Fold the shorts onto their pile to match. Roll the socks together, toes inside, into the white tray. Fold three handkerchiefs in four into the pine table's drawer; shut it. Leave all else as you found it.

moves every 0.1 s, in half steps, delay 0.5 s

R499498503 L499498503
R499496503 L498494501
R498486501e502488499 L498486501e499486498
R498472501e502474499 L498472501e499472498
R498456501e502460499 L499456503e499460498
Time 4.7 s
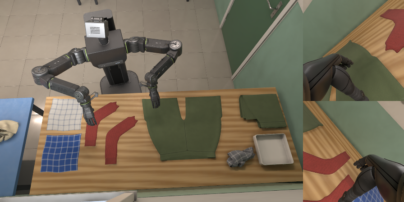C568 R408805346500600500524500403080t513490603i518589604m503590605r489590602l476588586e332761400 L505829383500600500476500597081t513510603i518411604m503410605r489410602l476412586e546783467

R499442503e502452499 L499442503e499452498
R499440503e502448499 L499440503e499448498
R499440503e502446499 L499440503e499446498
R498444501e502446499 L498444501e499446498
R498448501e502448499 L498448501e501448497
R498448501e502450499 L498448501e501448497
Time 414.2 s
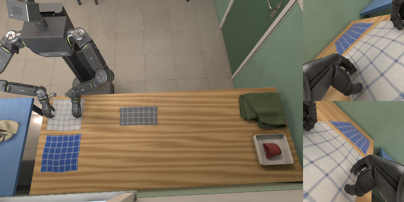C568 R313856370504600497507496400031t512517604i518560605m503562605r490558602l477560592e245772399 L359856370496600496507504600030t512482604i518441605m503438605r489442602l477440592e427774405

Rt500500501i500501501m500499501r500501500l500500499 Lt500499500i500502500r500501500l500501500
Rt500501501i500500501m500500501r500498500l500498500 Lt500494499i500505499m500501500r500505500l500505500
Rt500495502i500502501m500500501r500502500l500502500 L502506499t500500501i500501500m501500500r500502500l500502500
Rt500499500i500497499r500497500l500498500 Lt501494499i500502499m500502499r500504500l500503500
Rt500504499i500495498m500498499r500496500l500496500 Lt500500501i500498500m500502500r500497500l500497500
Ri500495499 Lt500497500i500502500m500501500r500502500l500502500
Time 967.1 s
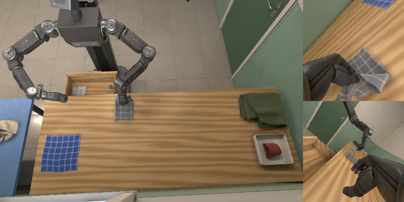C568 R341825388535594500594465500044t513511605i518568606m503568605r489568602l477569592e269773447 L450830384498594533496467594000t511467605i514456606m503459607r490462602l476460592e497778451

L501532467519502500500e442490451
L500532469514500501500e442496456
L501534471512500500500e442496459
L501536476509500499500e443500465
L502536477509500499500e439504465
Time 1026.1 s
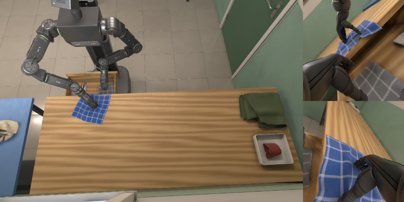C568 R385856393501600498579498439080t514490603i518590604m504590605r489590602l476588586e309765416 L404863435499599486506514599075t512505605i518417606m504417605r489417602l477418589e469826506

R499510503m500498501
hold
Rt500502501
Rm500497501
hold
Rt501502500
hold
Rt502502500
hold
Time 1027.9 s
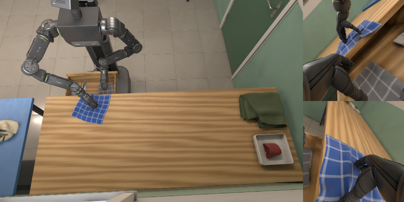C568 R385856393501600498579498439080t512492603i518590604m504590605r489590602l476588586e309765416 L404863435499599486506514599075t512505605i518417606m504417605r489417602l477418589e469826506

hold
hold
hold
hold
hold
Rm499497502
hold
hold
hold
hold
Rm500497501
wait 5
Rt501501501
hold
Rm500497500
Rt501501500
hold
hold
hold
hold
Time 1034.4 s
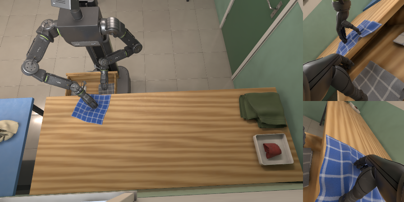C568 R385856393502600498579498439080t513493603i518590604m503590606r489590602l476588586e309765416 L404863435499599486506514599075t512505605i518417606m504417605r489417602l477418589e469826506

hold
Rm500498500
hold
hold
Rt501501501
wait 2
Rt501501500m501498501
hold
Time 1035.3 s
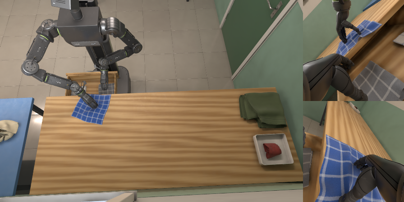C568 R386856393502600498579498439080t513492603i518590604m503590605r489590602l476588586e309765416 L404863435499599486506514599075t512505605i518417606m504417605r489417602l477418589e469826506

hold
hold
hold
hold
hold
hold
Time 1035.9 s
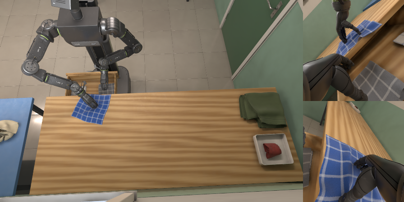C568 R386856393501600498579498439080t513492603i518590604m503590605r489590602l476588586e309764416 L404863435499599486506514599075t512505605i518417606m504417605r489417602l477418589e469826506

hold
hold
hold
hold
Rm500497502
hold
hold
Rt500501500
hold
hold
Rm500497501
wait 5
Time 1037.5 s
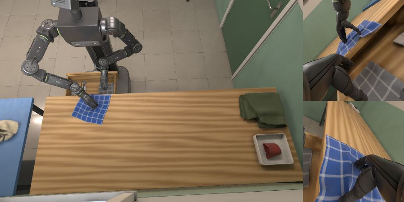C568 R385856393502600498579497439080t513492603i518590604m503590605r489590602l476588586e309765416 L404863435499599486506514599075t512505605i518417606m504417605r489417602l477418589e469826506

hold
hold
hold
hold
hold
Rm500497500
hold
hold
hold
hold
Rm500497502
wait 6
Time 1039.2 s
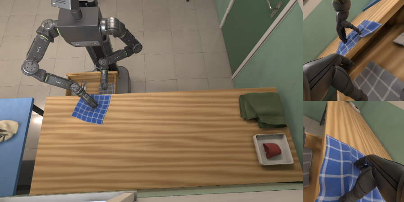C568 R386856393501600498579498439080t513492603i518590604m503590605r489590602l476588586e309765416 L404863435499599486506514599075t512505605i518417606m504417605r489417602l477418589e469826506

hold
hold
hold
hold
Rt501501500
hold
hold
Rt501501501
hold
hold
hold
Rm500497501
hold
hold
hold
hold
Rt502501500
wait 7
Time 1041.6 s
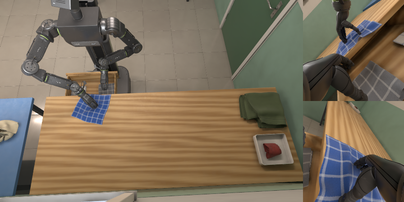C568 R385856393502600498579498439080t513492603i518590604m503590605r489590602l476588586e309765416 L404863435499599486506514599075t512505605i518417606m504417605r489417602l477418589e469826506

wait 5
R499510506503498501500
R500510507503494501500
R500510512503490501500
R501510513503488501500
R501510516503486501500
R501510516501486502500m502497501
R501510516501486502500
R501510516501486502500
R499510514503488501500m503496501
R501510513503490501500
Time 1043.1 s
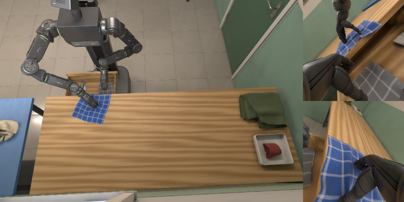C568 R386856394502600499583498444080t513493603i518590604m502590605r489590602l476588586e309764416 L404863435499599486506514599075t512505605i518417606m504417605r489417602l477418589e469826506

hold
hold
hold
Rm502496502
hold
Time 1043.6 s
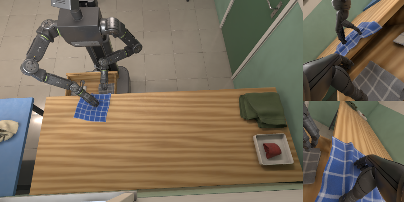C568 R386856396502600499587498452080t513493603i518590604m503590605r489590602l476588586e310762415 L404863435499599486506514599075t512505605i518417606m504417605r489417602l477418589e469826506

hold
hold
hold
Rm502496501
hold
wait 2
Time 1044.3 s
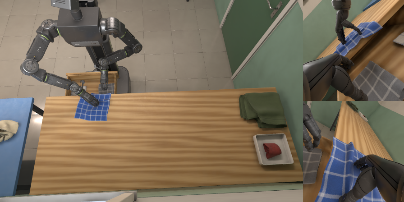C568 R386856397502600498588497453080t513493603i518590604m503590605r489590602l476588586e310762415 L404863435499599486506514599075t512505605i518417606m504417605r489417602l477418589e469826506

hold
Rt503501500
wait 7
Rt501501501
hold
hold
hold
Rt501501500
Rm501496501
hold
hold
hold
hold
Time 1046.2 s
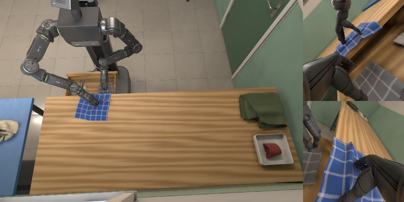C568 R386856397502600499588498453080t513493603i518590604m504590605r489590602l476588586e310762415 L404863435499599486506514599075t512505605i518417606m504417605r489417602l477418589e469826506

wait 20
Rt502501500
hold
hold
Rt502501501
hold
hold
Rt502501500
hold
Rm501496502
hold
hold
hold
hold
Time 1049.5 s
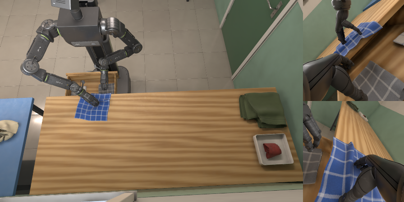C568 R386856397502600499588498453080t513493603i518590604m503590605r489590602l476588586e311762415 L404863435499599486506514599075t512505605i518417606m504417605r489417602l477418589e469826506

hold
Rm500496501
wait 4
Rm501496501
hold
hold
hold
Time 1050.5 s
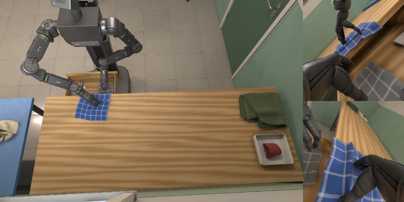C568 R386856397502600499588498453080t513493603i518590604m503590605r489590602l476588586e310762415 L404863435499599486506514599075t512505605i518417606m504417605r489417602l477418589e469826506

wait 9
Rm502495501
hold
hold
hold
hold
hold
hold
Rm501496502
hold
hold
hold
Rm501495501
hold
hold
hold
L506488494494502501500t500499500i500499500r500501500l499500500
L512474488485506502500t500494501i500501500m500501500r500503500l500502501
L516460481476508503500t500498500m500502500r500502500
L518454475472510503500t500497500i500503500m500504500r500503500
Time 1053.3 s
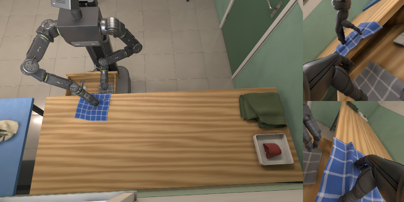C568 R386856397502600499588498453080t513493603i518590604m504590605r489590602l476588586e310762415 L404863435499599486506514599075t512505605i518417606m504417605r489417602l477418589e469826506

L519454470472508503500i500503500m500504500l500501500
L518458465473506502500t500498500r500503500
L519460458476502503500t500499500i500499500m499500500l500501500
Rm500496502 L518460453478500502500t500494500i500501500m500501500
L519464446480498503500t500499500i500502500
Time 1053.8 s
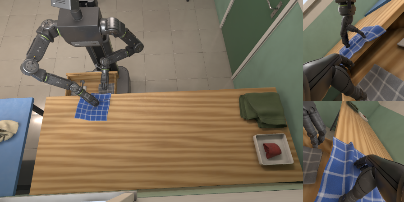C568 R386856397502600499588498453080t513493603i518590604m504590605r489590602l476588586e310762415 L406859433498597477509523597070t512501605i518418606m504418605r489419602l477420590e472825506

L517466440480496503500t500497500i500501500m500502500r500501500l500501501e507500470
L515472437480496503500t500501500
L516478434480496503500i500498500m500500499r500502500
L515488432482496502500t500496500i500501500m500501500
Rm501496501 L514498428485494502500t500500499i500500499m500502500r500502500l500501501
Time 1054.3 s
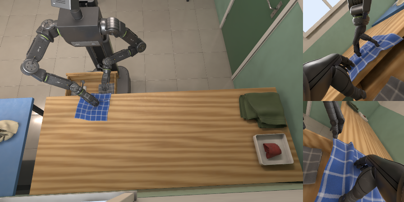C568 R386856397502600499588498453080t513493603i518590604m503590605r489590602l476588586e310762415 L410850424495592460512540591064t512498605i518421606m503421605r489422602l477421590e478822505

L515504425488494500500t500499499i500502499
L513510426491494501500i500503500m500502500l500502501
L509514443493494500500t500497500i500501500r500501500l500501500
L505516462494494501500t500500501i500503500m500501500
Rm501496501 L502520480e488508491
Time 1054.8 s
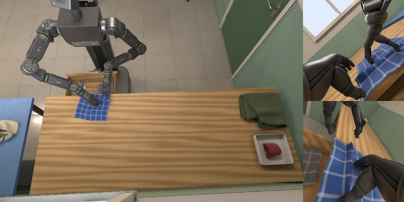C568 R386856397502600498588497453080t513493603i518590604m503590606r489590602l476588586e310762415 L413845408495585447508553584060t513495605i518422606m503423605r489424602l477422591e477823497

L502524492t500501500e493504497
L501524497
L500520500
L499512506
Rm502496501 L500506507
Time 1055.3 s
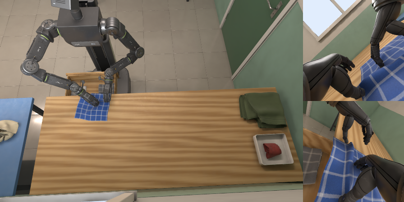C568 R386856397502600499588497453080t513492603i518590604m503590605r489590602l476588586e310762415 L415848396497582443504557582058t512496605i518425605m503425605r489425602l478426592e473825492

L500504512
L501504516t501504500
L499502522t501506500
L499502522t501507500
L498502520t500508500
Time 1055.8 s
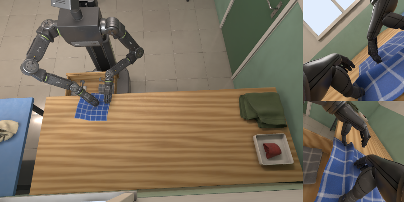C568 R386856397502600499588498453080t513493603i518590604m503590605r489590602l476588586e310762415 L415851396497582443504557582054t512493604i518425605m503426605r489425602l478427592e473826493

L499502517t500509500
Lt500509500
Rm501496502 Lt500509500
Lt500510500
Lt500511499
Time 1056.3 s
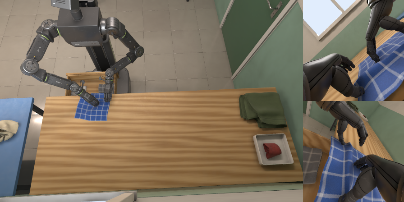C568 R386856397502600499588498453080t513493603i518590604m504590605r489590602l476588586e310762415 L415851400497582443504557582054t513492604i518425605m503426605r489425602l478427592e473826496

hold
Lt500512499
Lt500512499
Lt500513499
Rm501495501
